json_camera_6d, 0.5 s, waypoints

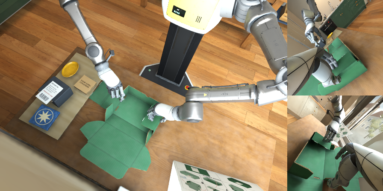R -137 -3 950, -4 68 73, 67 56 -49, 49, tips 11 5 134, 17 92 134, 7 47 80, -11 43 72. L 70 110 966, -22 53 82, 85 51 -10, 31, tips 14 -26 134, 24 -72 135, 6 -73 135, -11 -69 131. Base. Camera 989, 9 -46 -88
{"right": {"position": [-0.137, -0.003, 0.950], "rotation": [0.740, -0.473, 0.478, 0.671, 0.557, -0.489], "gripper": 0.049, "thumb": [0.011, 0.005, 0.134], "index": [0.017, 0.092, 0.134], "middle": [0.007, 0.047, 0.080], "ring": [-0.011, 0.043, 0.072]}, "left": {"position": [0.070, 0.110, 0.966], "rotation": [0.470, -0.680, 0.562, 0.854, 0.511, -0.097], "gripper": 0.031, "thumb": [0.014, -0.026, 0.134], "index": [0.024, -0.072, 0.135], "middle": [0.006, -0.073, 0.135], "ring": [-0.011, -0.069, 0.131]}, "base": [0.000, 0.000, 0.000]}

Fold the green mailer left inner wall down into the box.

{"right": {"position": [-0.149, 0.014, 0.953], "rotation": [0.640, -0.458, 0.617, 0.762, 0.481, -0.433], "gripper": 0.036, "thumb": [0.013, 0.014, 0.130], "index": [0.016, 0.086, 0.129], "middle": [0.006, 0.047, 0.080], "ring": [-0.011, 0.044, 0.071]}, "left": {"position": [0.069, 0.112, 0.970], "rotation": [0.474, -0.679, 0.560, 0.853, 0.511, -0.103], "gripper": 0.015, "thumb": [0.015, -0.032, 0.134], "index": [0.024, -0.071, 0.135], "middle": [0.006, -0.073, 0.135], "ring": [-0.011, -0.069, 0.131]}, "base": [0.000, 0.000, 0.000]}
